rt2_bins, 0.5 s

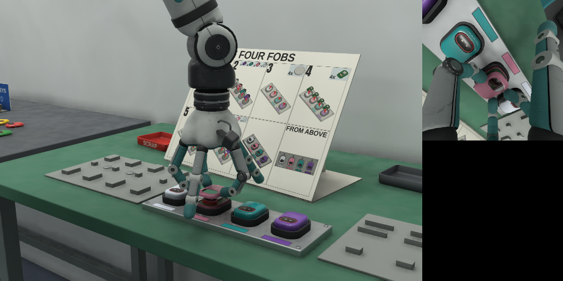R 369 -408 842, 1 1 -100, 28 96 1, 39, tips 0 -28 134, 101 -33 139, 16 22 133, -16 23 133, -101 -33 139. Base. Camera -388 -700 1138, 90 35 -24, 36 -93 -1

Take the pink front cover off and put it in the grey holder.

0 129 132 135 128 128 128 215 128 128 128 127 129 129 129 129 129 128 129 129 129 129 129 128 128 128
